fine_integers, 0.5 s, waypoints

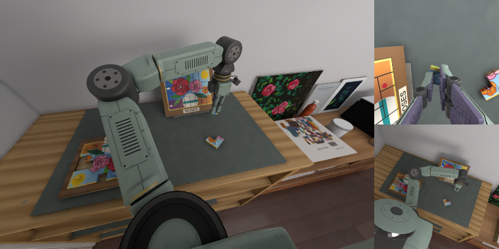R 659 -240 87, 1 -1 -100, -100 -4 -1, 9. Base. Camera 234 -16 466, 67 -14 -73, -20 -98 0
65873,-24046,8699,-22631,21734,-196,889,0,0,0

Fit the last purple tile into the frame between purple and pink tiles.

58307,-6795,9025,-16699,26619,-35,28,-21,-12,0
